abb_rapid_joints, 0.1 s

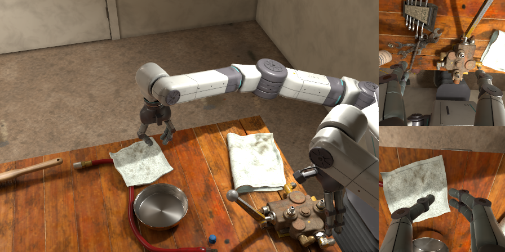R joints 131 20 -90 40 95 -105 -165, 841 -306 927, 0 0 -100, -99 -10 0, 27, tips 0 -22 146, 12 21 147, -12 21 147. L joints 159 36 -101 87 -55 107 -37, 550 130 1063, 0 0 -100, 0 -100 0, 126, tips 0 75 145, 12 -74 147, -12 -74 147. Torso joints 54. Camera 994 623 1853, -20 -71 -68, -96 27 0
T_ROB_R: MoveAbsJ [130.6,20.1,-89.6,40.4,95.3,-104.9,-164.6], vmax, fine, tool0;
T_ROB_R: g_MoveTo 26.6;
T_ROB_R: Set_thumb [0.0,-22.5,145.6];
T_ROB_R: Set_index [11.5,21.0,146.5];
T_ROB_R: Set_middle [-11.5,21.4,147.0];
T_ROB_L: MoveAbsJ [158.6,36.1,-100.7,87.1,-55.5,107.0,-37.0], vmax, fine, tool0;
T_ROB_L: g_MoveTo 126.1;
T_ROB_L: Set_thumb [0.0,75.1,145.4];
T_ROB_L: Set_index [11.5,-74.0,146.6];
T_ROB_L: Set_middle [-11.5,-74.0,146.6];
Set_torso [54.1];

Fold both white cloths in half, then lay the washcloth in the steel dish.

T_ROB_R: MoveAbsJ [129.4,22.0,-89.4,44.0,95.0,-103.7,-163.0], vmax, fine, tool0;
T_ROB_R: g_MoveTo 27.1;
T_ROB_R: Set_index [11.5,21.1,146.6];
T_ROB_R: Set_middle [-11.5,21.3,147.1];
